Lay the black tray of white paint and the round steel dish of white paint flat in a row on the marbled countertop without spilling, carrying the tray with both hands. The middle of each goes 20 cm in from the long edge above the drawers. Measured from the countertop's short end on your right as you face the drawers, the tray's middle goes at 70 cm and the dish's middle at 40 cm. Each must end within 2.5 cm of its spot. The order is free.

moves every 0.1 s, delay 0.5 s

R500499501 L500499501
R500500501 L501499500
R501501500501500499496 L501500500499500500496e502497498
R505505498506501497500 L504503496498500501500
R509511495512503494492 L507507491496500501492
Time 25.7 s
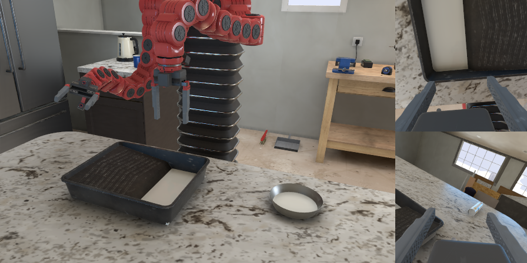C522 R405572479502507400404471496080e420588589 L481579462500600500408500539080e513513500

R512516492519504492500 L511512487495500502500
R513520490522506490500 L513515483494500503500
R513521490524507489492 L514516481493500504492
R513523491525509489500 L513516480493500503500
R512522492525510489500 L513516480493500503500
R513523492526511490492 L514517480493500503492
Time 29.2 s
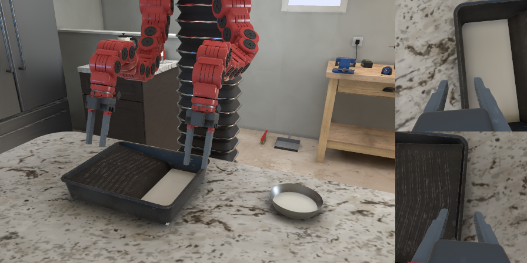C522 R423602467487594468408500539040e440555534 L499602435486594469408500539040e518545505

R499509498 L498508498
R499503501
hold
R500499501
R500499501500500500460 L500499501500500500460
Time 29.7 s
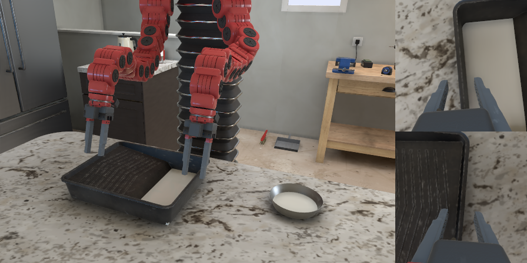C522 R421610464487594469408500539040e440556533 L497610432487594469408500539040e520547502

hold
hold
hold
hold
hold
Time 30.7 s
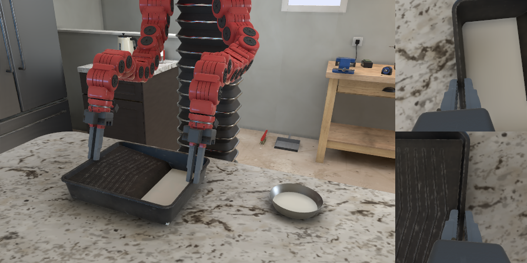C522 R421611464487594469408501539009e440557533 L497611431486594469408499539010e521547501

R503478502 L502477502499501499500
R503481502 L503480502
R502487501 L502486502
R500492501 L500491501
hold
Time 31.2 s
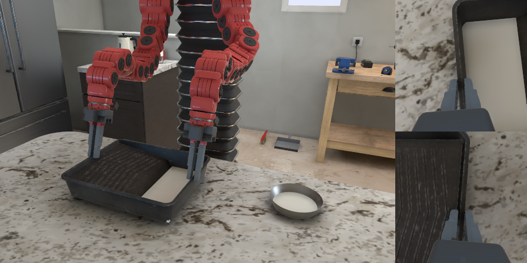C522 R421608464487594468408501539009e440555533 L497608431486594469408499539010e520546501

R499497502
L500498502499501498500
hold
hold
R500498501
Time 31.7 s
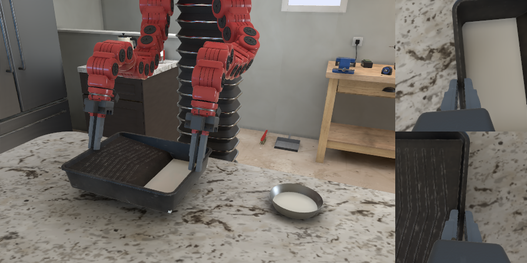C522 R422603464487594468408501539009e440552532 L498602431486594469408499539010e520543501

R500498501500499501500
R502498501 L502498502
R506498502 L506498502
R513498502 L512498502
R522498503 L522497502499502498500
R532498503 L532497503
R542498504 L542498504
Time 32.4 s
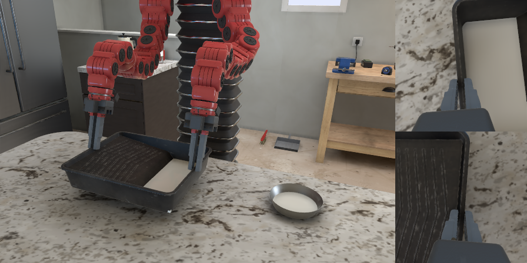C522 R422602464487594468408501539009e440553532 L498602431487594469408500539010e520543501

R549498504 L549499505
R552499504501499501500 L552501505
R551500503 L551501503
R544504503 L544504503
R534508503 L534508503
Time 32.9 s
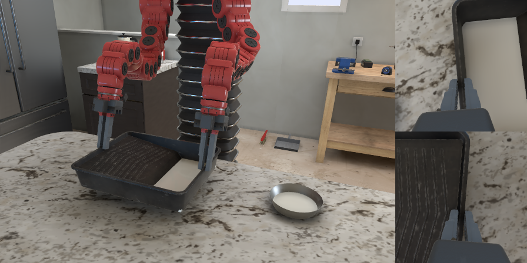C522 R433602464487594468408501540009e448554533 L509602432487594468408500540010e525545503

R523512503 L523512503
R513514503 L512514502
R506514502 L505514502
R502512502 L501512501
R500509502 L500508502
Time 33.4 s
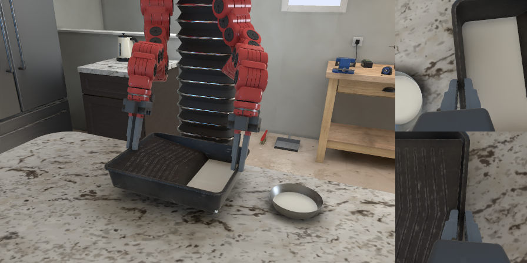C522 R454604465487594469408500540009e463556534 L530604433487594469408500540010e535548503

L499504502
R499501502
hold
R500499501500499500500
L500498501
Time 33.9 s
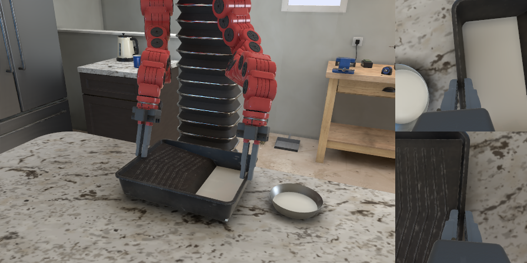C522 R457610465487594469408500540009e465559535 L533611433487594469408501540010e538552504

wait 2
R499497502500500500519 L499497501499500501518
hold
R499496502 L499496502
R499497501 L500495502
R500492501 L500491502
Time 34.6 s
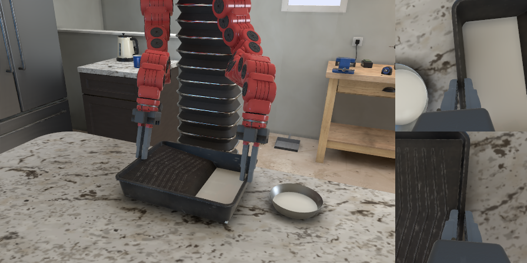C522 R457611465487594469408501539009e465560535 L533611433487594469408501540010e538552504

R499486501 L500485501
R497477502 L500478501
R493472502500500500503 L501474502500501499500
R484471502499501500500 L504477503499504497500
R473472503499501501509 L508484505499507495500
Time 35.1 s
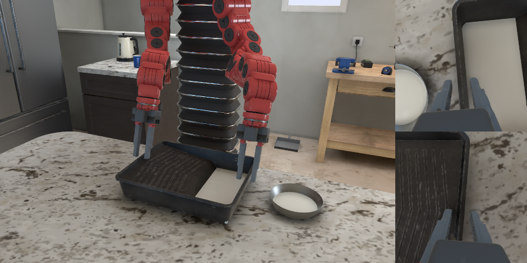C522 R457610465487594469408501539028e465559535 L533610433486594468408500539028e538552504

R458472504498502501500 L512491507498511493500
R450471505497502501507 L516494508497514492500
R451474505498502501500e476489498 L515496508497514492500
R458477505498502501500e485488497 L514496507498512493500
R464479504e490486497 L511497506498510493500
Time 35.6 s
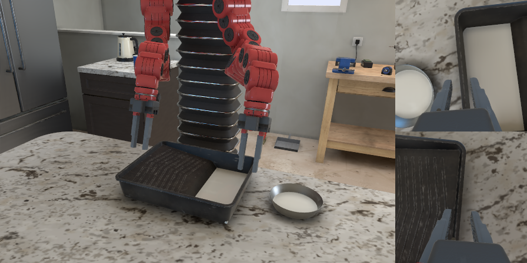C522 R454601466487594468408501540037e462554533 L534602433487594468409502542028e537548504

R461478504498502502506e486485497 L513498506498510493500
R453475505498502502500e477482498 L514500508498513492500
R444470506497503502507e470480498 L518501509498515490500
R439468507497503501500 L519503510498516489500
R438468507497503501506e459476499 L519505510498516489500
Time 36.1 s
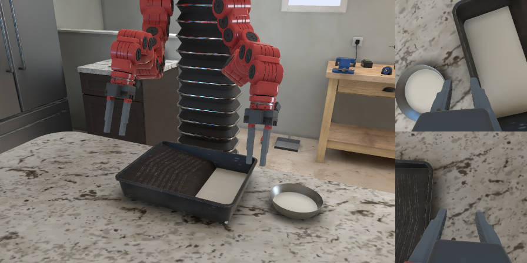C522 R435590468485593466409501542044e453549533 L540600436491594466419513558028e536549506

R438468507497502501500 L519507510498516489500
R439467506497502501507 L520508509498516489500
R438469506497503501500e449467511 L521509509499516489500e501508506
R439468506497503502506e447462517 L519512509499516489500e499509506
R440466507496502502500e442458523 L518513509499517489500e501510508
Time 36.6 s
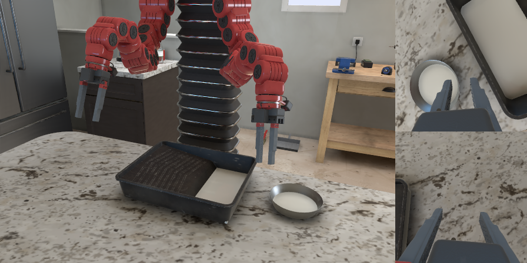C522 R413578469481591463411500545063e440541533 L548601439497593465436525572028e534551508

R442467508496502502504e440461525 L518512508499516489500e500512506
R453474507496502501500e448467522 L516510507499514490500
R466481505e461473518 L512508506500511492500
R479489504498501500500e474482512 L508505504500507494500
R490493501e486489507 L504502502500504497500
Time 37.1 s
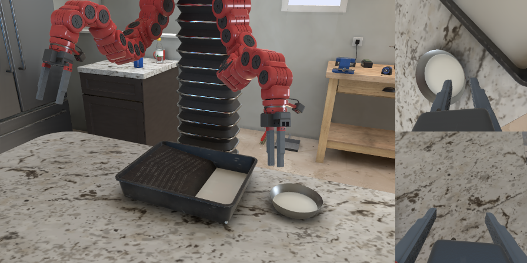C522 R386565471478589460413500549076e418526538 L556606442503593463461535585028e534556512

hold
R500498501
L500499501
hold
hold
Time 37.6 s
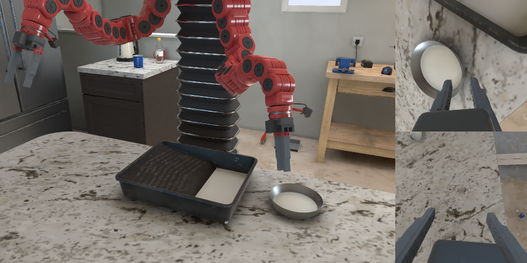C522 R368555473475587458414500551080e402515545 L562610445508592461482540590028e534559513

hold
hold
R501499502
hold
R501499502
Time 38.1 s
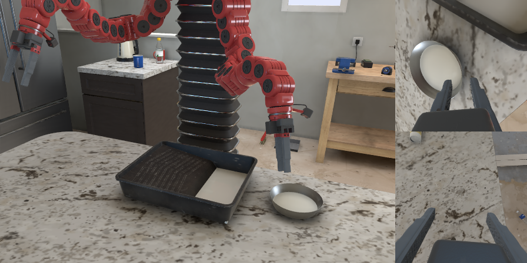C522 R368555473475587457414501551080e401515546 L562610445508592461482540590028e534560513

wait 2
L500501501
L500504499
L501512496
L502519493
L502525491
R501499501 L502525491500500500500
L502519493
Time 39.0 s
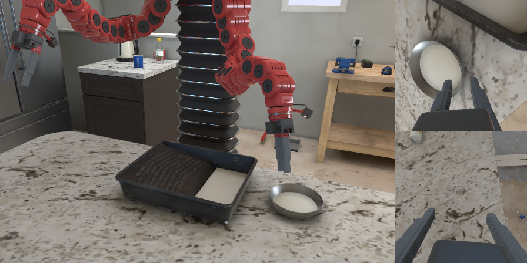C522 R368555473475587457414501551080e402515546 L562611444507592461482540590028e534560513

L502511496
L500504499
R500499502
hold
L500498501500500500472
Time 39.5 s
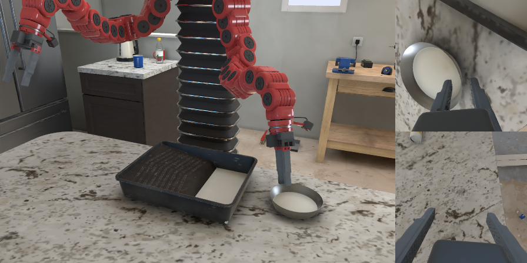C522 R368555473475587457414501551080e402515546 L563621440508592462482539590028e539564512

hold
hold
hold
L500499501
hold
L500498501
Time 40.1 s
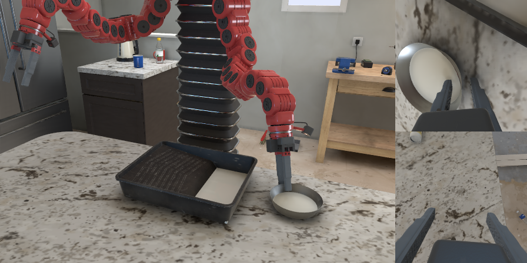C522 R368555473475587457414501551080e402515546 L563622440508592461482539590028e539565512

L500496501
L500489501
L500479501
L500469501
L500460501
L501458500
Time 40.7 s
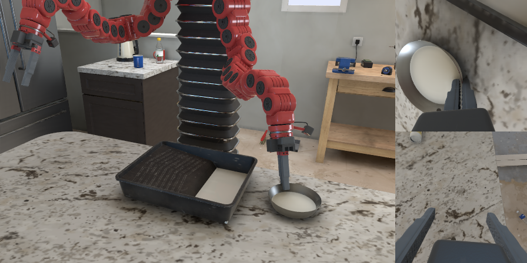C522 R368555473475587457414501551080e402515546 L563622440508592461482539590002e539564512

L500460501
L501469500
L501479501
L501489500
hold
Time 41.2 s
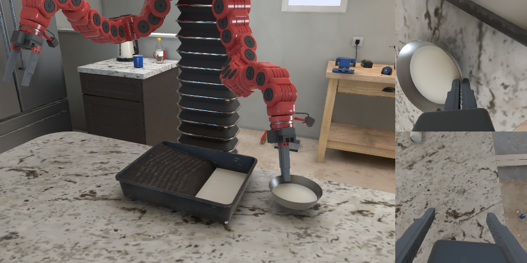C522 R368555473475587457414501551080e402515546 L563611440507592461482539590002e538558510

L500497501
hold
hold
L499498502
L497498502499501500500
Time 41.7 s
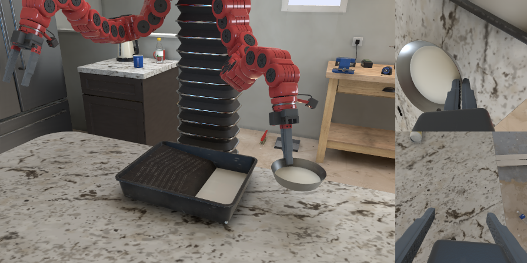C522 R368555473475587457414501551080e402515546 L563601440508592462482539590002e538554509

L492498505499502500500
Re499499499 L485499508499504500500e485499506
L475499512500505500500
L465499516500508500500
L456498520500510499500
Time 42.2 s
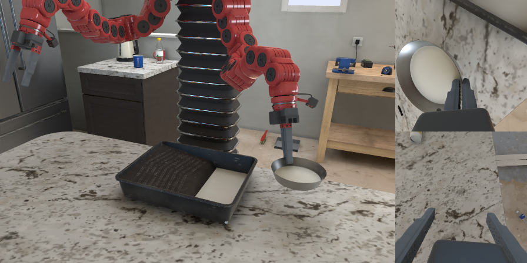C522 R368555473475587457414501551080e402515546 L563601440508592462482539590002e537554509

L449498523500512499500
L443499525500512500500
L441500526501513500500
L440499526500513500500e456497524
L440498525500514500500
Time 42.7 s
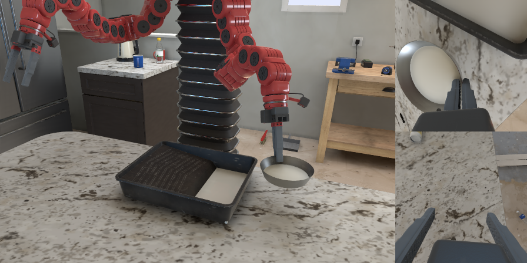C522 R368555473475587457414501551080e402515546 L553601444504592460489540591002e526554513

L441498525500513500500
L441500525500513500500
L440500525501513500500e468505524
L440499524500514500500
L441498523500514500500
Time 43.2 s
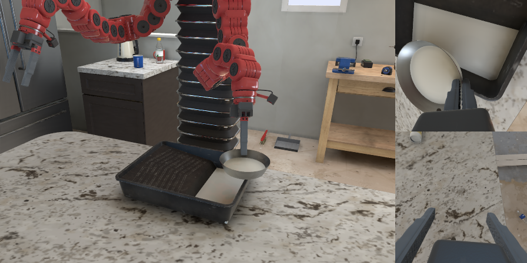C522 R368555473475587457414501551080e402515546 L528601455497592460507540591002e506554524

L441499523500514500500
L441499523500513500500
L441499523500513500500
L441499523500513501500
L441498523500514501500
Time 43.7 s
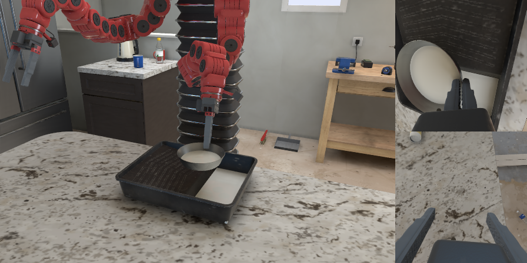C522 R368555473475587457414501551080e402515546 L502601465490592462526540588002e491555536

L441498522500514501500
L441498522499514501500
L442499521499513501500e485504512
L444499521500512501500e486505506
L450500519500511501500
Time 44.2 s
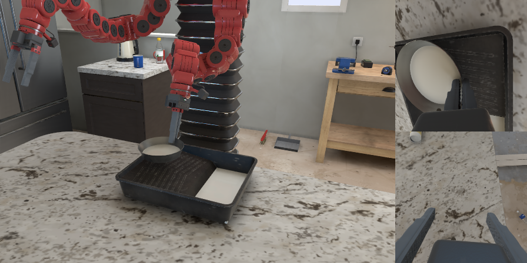C522 R368555473475587457414501551080e402515546 L473602476482592466545539580002e480554546

L458501515500509501500
L468505511499507501500
L478510508500505501500
L489516505500503501500
L495521502
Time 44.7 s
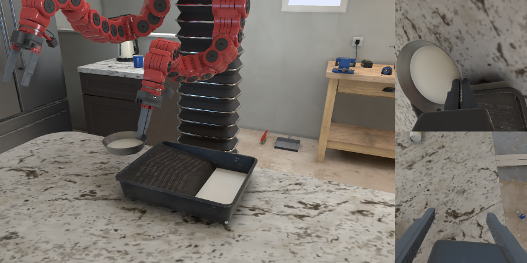C522 R368555474475587457414501551080e402515546 L449602485476592470559539571002e473555552

L499524501
L501525501
L503526501
L502525501
L502521501
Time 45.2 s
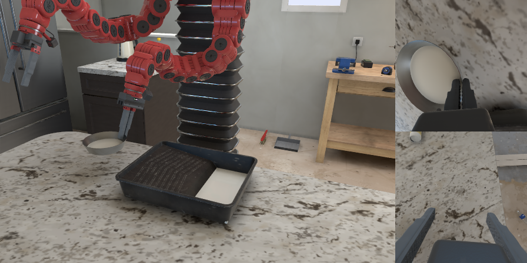C522 R368555474475587457414501551080e402515546 L437607489473592472565539565002e472557553

L501515501
L501508501
L501503500
hold
hold
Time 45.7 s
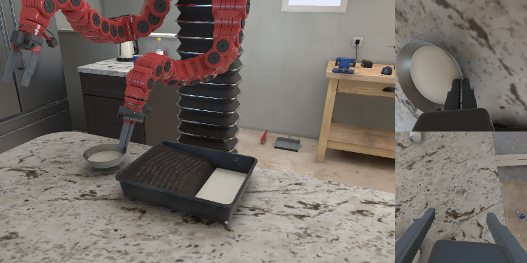C522 R368555474475587457414501551080e402515546 L437619489473592472565539565002e475564553

L502500500
hold
hold
L502499500500500500524
L502499501
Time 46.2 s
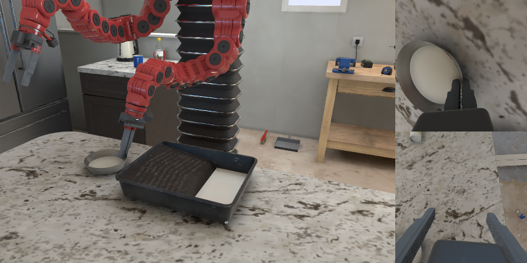C522 R368555474475587457414501551080e402515546 L437622489472592472565539565002e475565553

L502498501
L502497502
L503491503
L505484505
L507472507
L509461509e492477507
L510453510
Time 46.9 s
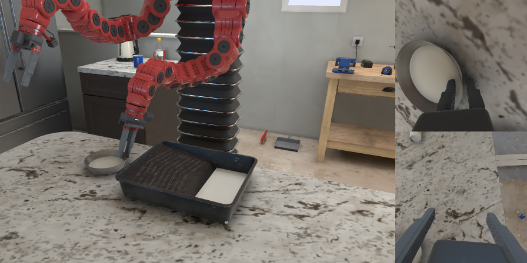C522 R368556473475587457414501551080e402515546 L437622489472592473565539565026e475565554

L509450510500500499527
L508453508
L505459506500500499540
L505471504500500500537
L503481503
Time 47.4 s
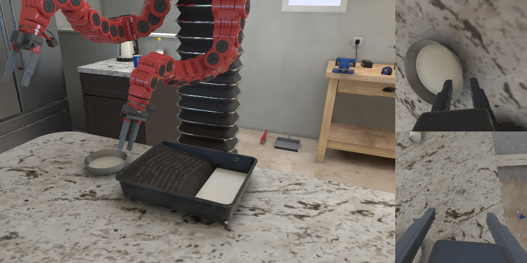C522 R368555473475587457414501551080e402515546 L440612491472592472565540565026e473559557

hold
L502496501
hold
hold
hold
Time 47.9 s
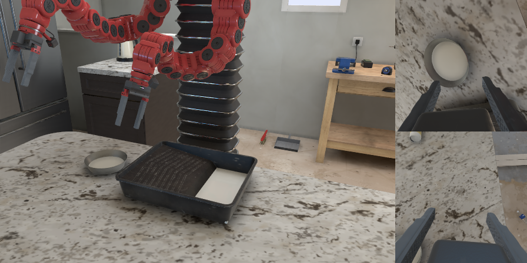C522 R368555473475587457414501551080e402515546 L442595494472592472565540565079e469550558

hold
L502499500
L502499499
hold
hold
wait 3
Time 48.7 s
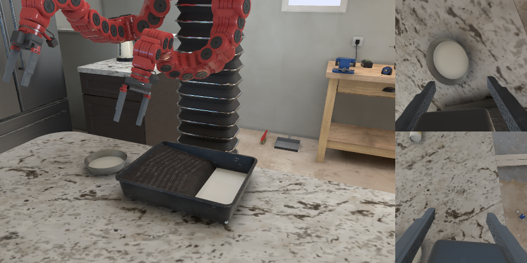C522 R368555474475587457414501551080e402515546 L442593494472592472565539565080e469550558

hold
hold
hold
hold
hold
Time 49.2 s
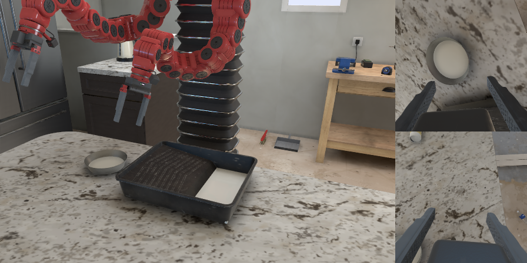C522 R368555474475587457414501551080e402515546 L442593494472592472565539565080e469550557

hold
hold
hold
hold
hold
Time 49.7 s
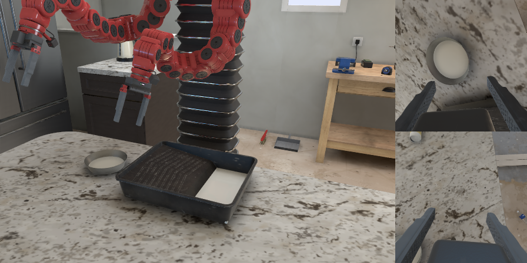C522 R368555474475587457414501551080e402515546 L442593494472592472565539565080e469550557

done
